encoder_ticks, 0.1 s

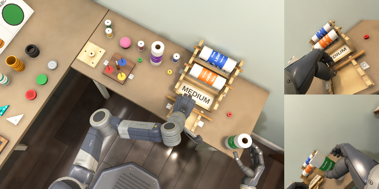R joints 40 15 -6 106 70 -58 36, 543 -282 91, 57 82 0, 82 -57 0, 63, tips 15 8 125, 21 86 125, 4 86 126, -12 87 122, -28 89 109. L joints 9 69 -62 88 18 -91 57, 596 1 52, 25 1 -97, -97 0 -25, 19, tips 15 -30 124, 21 -63 125, 4 -64 125, -12 -65 122, -27 -67 109. Torso joints 385. Base. Camera 316 65 1080, 22 12 -97, 50 -86 0
2507,2214,1980,3250,2847,1392,2461,63,15,8,125,21,86,125,4,86,126,-12,87,122,-28,89,109,2150,2831,1345,3054,2258,1016,2697,19,15,-30,124,21,-63,125,4,-64,125,-12,-65,122,-27,-67,109,385,0,0,2048

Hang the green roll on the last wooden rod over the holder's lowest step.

2484,2212,1967,3248,2825,1424,2471,64,14,7,125,21,87,125,4,86,125,-12,87,122,-28,89,109,2152,2816,1337,3048,2247,1033,2700,20,15,-29,125,21,-64,125,4,-64,125,-12,-65,122,-27,-67,109,385,0,0,2048
